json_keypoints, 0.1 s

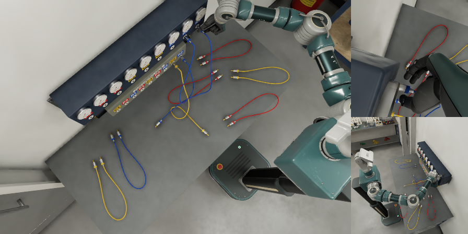R 703 -139 329, 37 56 -74, -8 -78 -62, 30, tips 14 22 124, 23 68 125, 6 67 125, -10 41 61, -22 40 54. Base. Camera 323 391 1322, 16 -15 -97, -69 -73 0
{"arm": {"points": [658.4, -205.3, 418.4, 704.9, -119.2, 344.7, 701.0, -158.0, 313.7], "thumb": [13.8, 22.4, 124.1], "index": [23.2, 67.7, 124.9], "middle": [5.6, 66.8, 125.0], "ring": [-10.3, 41.0, 60.8], "little": [-22.0, 40.1, 54.3]}, "base": [0.0, 0.0, 0.000]}

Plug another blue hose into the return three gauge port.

{"arm": {"points": [615.4, -193.4, 405.6, 690.0, -119.4, 343.1, 686.6, -155.6, 313.7], "thumb": [14.8, 26.4, 124.1], "index": [23.7, 67.8, 124.8], "middle": [6.6, 67.8, 125.0], "ring": [-10.5, 40.8, 62.1], "little": [-22.0, 40.1, 57.3]}, "base": [-0.2, -0.1, -0.001]}
